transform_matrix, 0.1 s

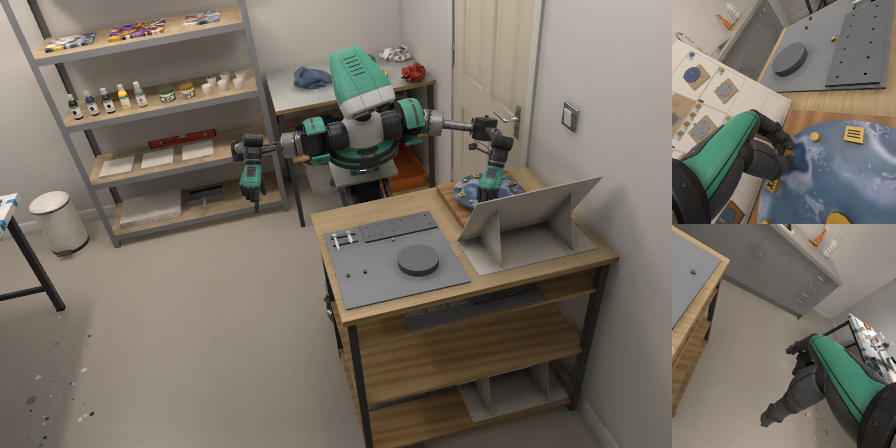R 400 -475 177, -1 0 -100, 94 -35 0, 70, tips 15 -12 123, 16 102 125, 6 44 74, -10 40 66, -22 39 60. L 574 321 80, -1 0 -100, -70 71 1, 5, tips 15 -35 124, 23 -55 124, 6 -56 125, -10 -43 56, -22 -42 51. Base. Camera 2097 -417 1246, -80 10 -59, 21 97 -12
right matrix: 0.345 0.938 -0.005 0.400 0.938 -0.345 -0.004 -0.475 -0.005 -0.004 -1.000 0.177; gripper: 0.070; thumb: 0.015 -0.012 0.123; index: 0.016 0.102 0.125; middle: 0.006 0.044 0.074; ring: -0.010 0.040 0.066; little: -0.022 0.039 0.060
left matrix: -0.711 -0.703 -0.009 0.574 -0.703 0.711 0.003 0.321 0.004 0.009 -1.000 0.080; gripper: 0.005; thumb: 0.015 -0.035 0.124; index: 0.023 -0.055 0.124; middle: 0.006 -0.056 0.125; ring: -0.010 -0.043 0.056; little: -0.022 -0.042 0.051
base: 0.000 0.000 0.000

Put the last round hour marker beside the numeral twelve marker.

right matrix: 0.345 0.938 -0.005 0.400 0.938 -0.345 -0.003 -0.475 -0.005 -0.004 -1.000 0.177; thumb: 0.016 -0.012 0.123; index: 0.015 0.105 0.124; little: -0.021 0.039 0.060
left matrix: -0.711 -0.703 -0.009 0.575 -0.703 0.711 0.003 0.321 0.004 0.009 -1.000 0.077; gripper: 0.000; thumb: 0.015 -0.044 0.121; index: 0.023 -0.052 0.123; middle: 0.006 -0.051 0.123; ring: -0.010 -0.042 0.056
